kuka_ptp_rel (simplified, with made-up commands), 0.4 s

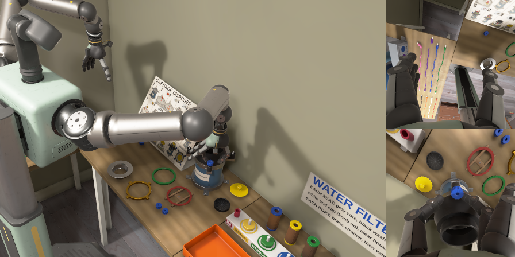R joints 119 59 -128 94 -76 14 -4, 521 -432 202, 0 1 -100, -58 82 1, 34, tips 0 -23 145, 23 102 130, 0 29 148, -23 100 132. L joints 140 40 -126 114 -75 33 -114, 476 236 348, 0 0 -100, 0 -100 0, 126, tips 0 76 145, 23 -74 147, 0 -74 147, -23 -74 147. Torso joints 775. Base. Camera -437 -1033 1201, 64 48 -60, 64 -76 7

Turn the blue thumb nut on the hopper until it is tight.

R: PTP_REL {A1 2.04, A2 1.60, A3 -0.53, A4 8.03, A5 0.20, A6 -1.62, A7 6.11}
R: GRIP(26.0)
R: SET_middle({middle_x 0.0, middle_y -0.3, middle_z 0.7})
L: PTP_REL {A1 0.20, A2 0.24, A3 0.08, A4 0.40, A5 -0.06, A6 -0.04, A7 0.18}
SET_base({forward 0.4, left 0.1, turn_left 0.01})
